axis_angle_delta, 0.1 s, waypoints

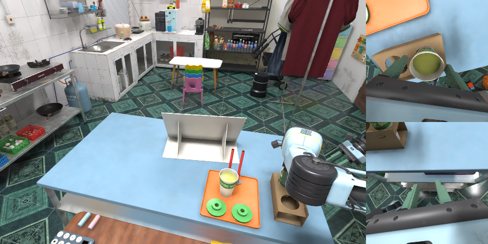R 412 -37 916, 31 59 -75, 89 -46 0, 40. L 435 254 958, -1 -3 -100, 33 -94 2, 92. Base. Camera 76 941 1627, 75 -37 -54, -44 -90 0

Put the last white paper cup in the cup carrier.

right position: 0.0 0.0 0.0
left position: 2.6 5.8 4.0; rotation: 0.07 0.00 -1.00 6.2; gripper: 10.0
base: 0.0 0.0 0.0
